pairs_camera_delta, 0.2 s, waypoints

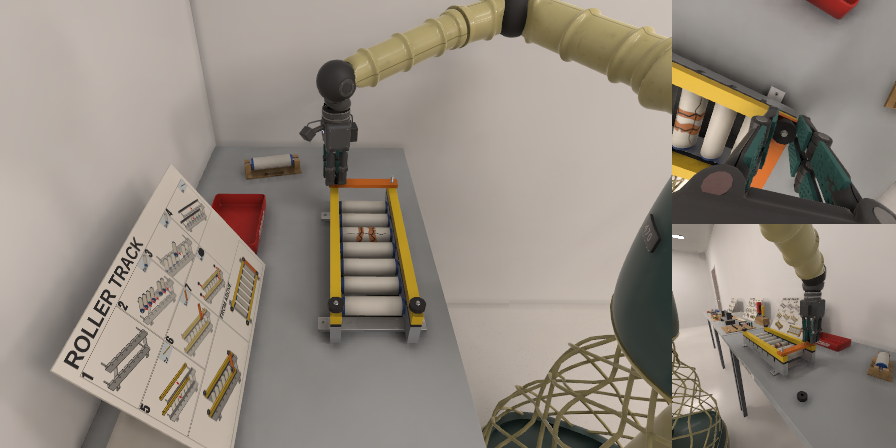R -3 -123 1020, -2 77 63, -16 -63 76, 25. Base. Camera 665, 2 -77 -63

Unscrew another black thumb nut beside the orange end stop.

position x=+0 y=+1 z=+0 rotation rx=+0.9 ry=-19.6 rz=-15.8 grip=-25 | base forward=+0 left=+0 turn_left=+0.0
